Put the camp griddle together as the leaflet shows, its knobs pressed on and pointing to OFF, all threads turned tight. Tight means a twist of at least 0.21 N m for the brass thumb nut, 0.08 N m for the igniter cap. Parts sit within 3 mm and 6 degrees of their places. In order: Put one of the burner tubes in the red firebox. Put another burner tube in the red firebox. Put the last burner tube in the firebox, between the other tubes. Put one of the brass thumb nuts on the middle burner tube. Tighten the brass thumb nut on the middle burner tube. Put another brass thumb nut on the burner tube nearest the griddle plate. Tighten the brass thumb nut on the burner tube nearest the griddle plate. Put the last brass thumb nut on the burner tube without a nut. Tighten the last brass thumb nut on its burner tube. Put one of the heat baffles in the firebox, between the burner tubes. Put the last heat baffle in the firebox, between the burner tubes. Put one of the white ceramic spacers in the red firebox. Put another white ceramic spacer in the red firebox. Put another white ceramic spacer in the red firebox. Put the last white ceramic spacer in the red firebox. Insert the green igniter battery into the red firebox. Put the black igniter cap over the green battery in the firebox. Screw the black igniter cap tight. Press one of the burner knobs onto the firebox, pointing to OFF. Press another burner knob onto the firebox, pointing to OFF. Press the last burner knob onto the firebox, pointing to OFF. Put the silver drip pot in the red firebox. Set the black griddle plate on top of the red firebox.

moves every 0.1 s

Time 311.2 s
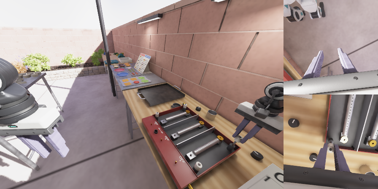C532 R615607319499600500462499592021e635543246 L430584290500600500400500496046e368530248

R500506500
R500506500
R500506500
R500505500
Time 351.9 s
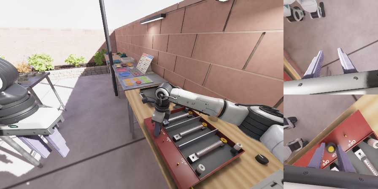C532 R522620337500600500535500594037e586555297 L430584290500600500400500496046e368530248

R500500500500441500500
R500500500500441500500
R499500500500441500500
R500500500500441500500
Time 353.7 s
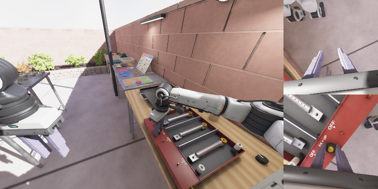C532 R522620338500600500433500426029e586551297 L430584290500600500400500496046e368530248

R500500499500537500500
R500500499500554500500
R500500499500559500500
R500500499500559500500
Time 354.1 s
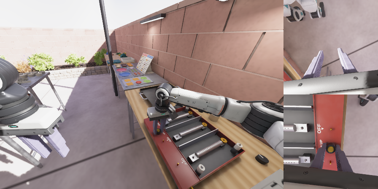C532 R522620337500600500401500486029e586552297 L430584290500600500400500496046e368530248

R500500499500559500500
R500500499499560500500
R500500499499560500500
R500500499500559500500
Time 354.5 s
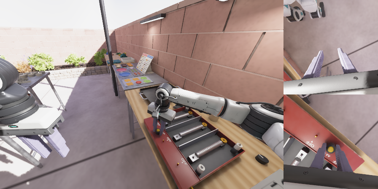C532 R522620338500600500428500569029e586554297 L430584290500600500400500496046e368530248

R500500499500559500500
R500500499499559500500
R500500499499559500500
R500500499500559500500
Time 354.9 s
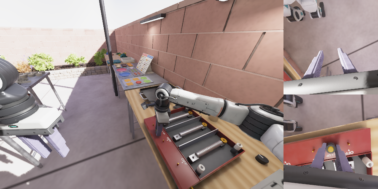C532 R522620338500600500508500600029e586555297 L430584290500600500400500496046e369530248

R500500499499559500500
R500500499499559500500
R500500499500559500500
R500500499500559501500
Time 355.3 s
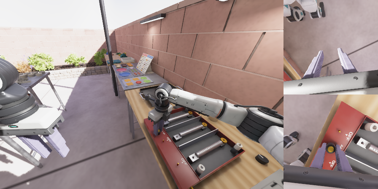C532 R522620338500600500583500556029e585557297 L430584290500600500400500496046e368530248

R500500499499559501500e500501500
R500500499499560500500
R500500499500560500500
R500500499500559500500
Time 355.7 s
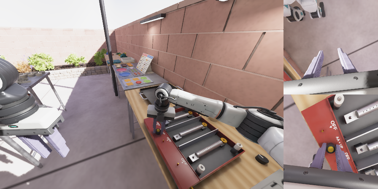C532 R522620338500600500595500470029e585558297 L430584290500600500400500496046e368530248

R500500499500559501500
R500500499500559501500
R500500499500559500500
R499500499500559500500
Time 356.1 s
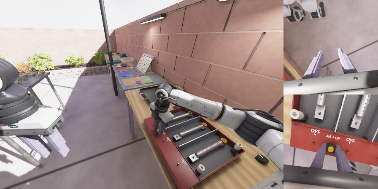C532 R522620338500600500536500407029e585560296 L430584290500600500400500496046e368530248

R499500499500559501500
R499500499500546501500
R500500499500522500500
hold
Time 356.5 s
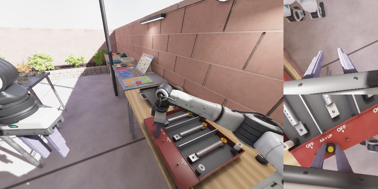C532 R522620338500600500474500404029e584562296 L430584290500600500400500496046e368530248

hold
R499500499500500500510
R499500499500500500508
hold
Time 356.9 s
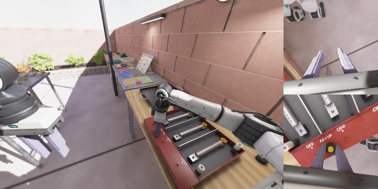C532 R522620338500600500473500404029e584562296 L430584290500600500400500496046e368530248

hold
hold
hold
R501500501500496500500
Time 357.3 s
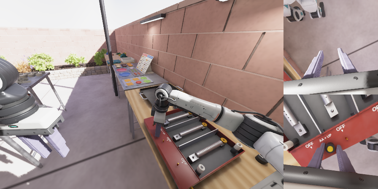C532 R522620337500600500473500404037e584562296 L430584290500600500400500496046e368530248

R501500500500478500500
R500499500500458500500
R500499500500449500500
R500500501500448500500
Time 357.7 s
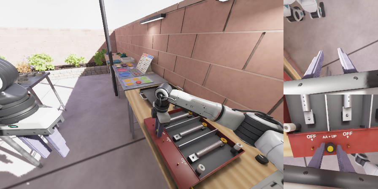C532 R522620337500600500525500403037e584561296 L430584290500600500400500496046e368530248

R500500501500447500500
R500500500500447500500
R500500500500448500500
R500500500500448501500
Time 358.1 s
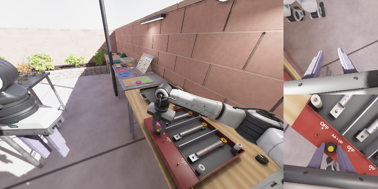C532 R522620337500600500587500450037e585559297 L430584290500600500400500496046e368530248

R500500500500447501500
R500500500500447500500
R500500500500448500500
R500500500500451500485
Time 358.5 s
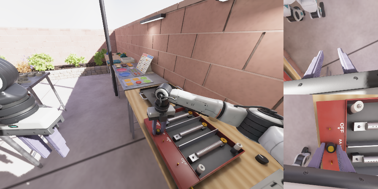C532 R522620337500600500596500528037e585557297 L430584290500600500400500496046e368530248

R500500500500469500500
R500500500
hold
hold
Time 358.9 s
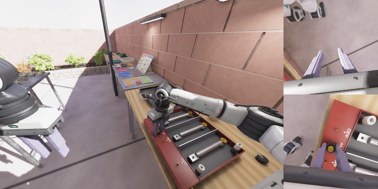C532 R522620338500600500585500552029e585556297 L430584290500600500400500496046e368530248

hold
R500500500500504500500
R500500500500523500500
R499501500500543500500
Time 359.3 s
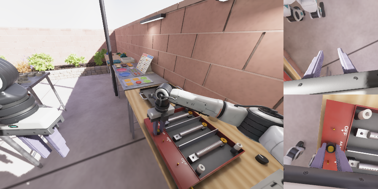C532 R522620338500600500595500531029e585556297 L430584290500600500400500496046e368530248

R500501500500553500500
R500501500500555500500
R500501500500554500500
R500501500500553500500
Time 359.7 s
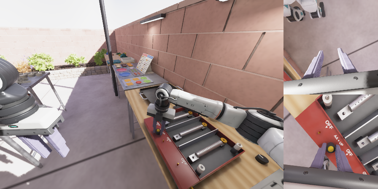C532 R522620338500600500587500452029e585558297 L430584290500600500400500496046e369530248

R500501500500548500500
R500500500500542500500
R500500500500535500500
R500500499500529500500
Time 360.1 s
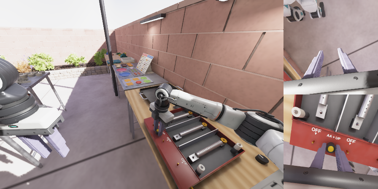C532 R522620337500600500546500411030e585560296 L430584290500600500400500496046e368530248

R501500500500524500504
R501500500500519500500
R501500500500515500500
R501500499500512500500
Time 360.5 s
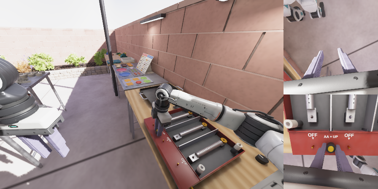C532 R522620338499600500522500402030e585561296 L430584290500600500400500496046e368530248

R501500499499507500500
hold
hold
R501500499500500499500
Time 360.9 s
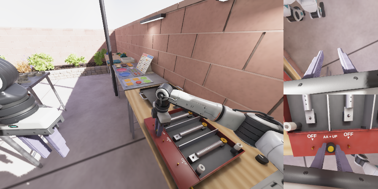C532 R522620338499600500518500402029e585561296 L430584290500600500400500496046e369530248

hold
hold
R501500499500511500500
R501500499500522500500
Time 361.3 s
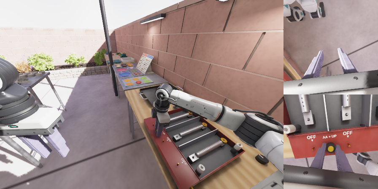C532 R522620338499600501507501400030e585561296 L430584290500600500400500496046e369530248

R501500499499527500500
R501500499499526499500
R501500499500516499500
R500500499500506500500
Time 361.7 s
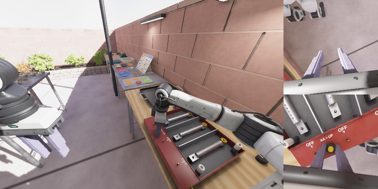C532 R522620338500600500479501402030e584562296 L430584290500600500400500496046e368530248

hold
hold
R500500499499501500511
hold
hold
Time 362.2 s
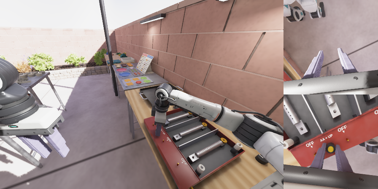C532 R522620338500600500478500402029e584562296 L430584290500600500400500496046e368530248

hold
R500500499500500500500
hold
R500495501
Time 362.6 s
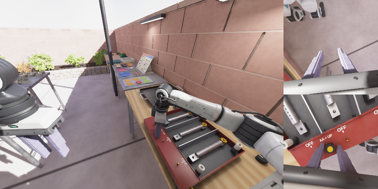C532 R522620337500600500478500402040e584562296 L430584290500600500400500496046e368530248

R500485501
R499480500500497500500
R499484500500492500500
R500488500500483500500
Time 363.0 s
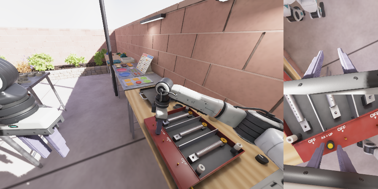C532 R522613337500600500487500401040e584559297 L430584290500600500400500496046e369530248

R500488500500474500500
R500487500500468500500
R500487500500466500500
R501488500500470500500
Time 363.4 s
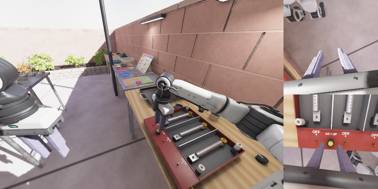C532 R522607337500600500534500406040e584555297 L430584290500600500400500496046e368530248

R501491500500477500500
R500495500500485500500
hold
hold
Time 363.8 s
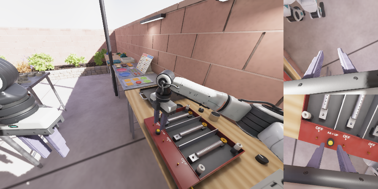C532 R522605337500600500551500414040e584554298 L430584290500600500400500496046e368530248

R500500500
hold
Re502495500
Re503484501
Re505477500
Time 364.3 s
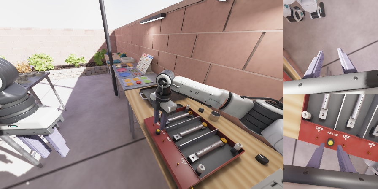C532 R522605337500600500550500414040e585550298 L430584290500600500400500496046e369530248

Re504476500
Re502476500 Le500502500
Re501475499
hold
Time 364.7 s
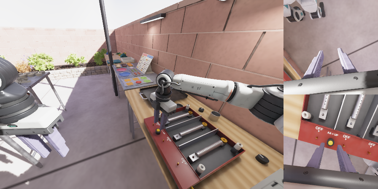C532 R522605337500600500550500414040e586539298 L430583290500600500400500496046e369530248

Re501492499
hold
hold
hold
hold
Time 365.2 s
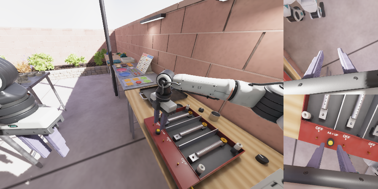C532 R522605337500600500550500414040e586537297 L430584290500600500400500496046e369530248

R512497494500499500516
R525496486
R539498479500499500500
R549502474
